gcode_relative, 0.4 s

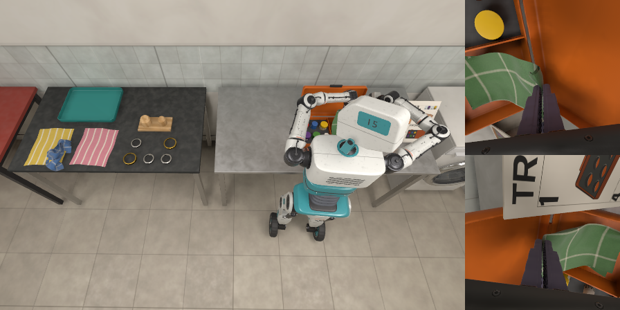R 566 -247 187, 37 29 -89, -91 -7 -40, 4. L 560 -154 187, 40 -23 -89, 91 7 40, 4. Base. Camera -595 489 1530, 48 5 -87, 9 -100 -1

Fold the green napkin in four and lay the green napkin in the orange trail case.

T1 G91 G1 X0.6 Y0.3 Z-1.1 A0.0 B0.0 C0.0 S6.1
T2 G91 G1 X1.0 Y0.2 Z-0.6 A0.0 B-0.1 C0.1 S5.9
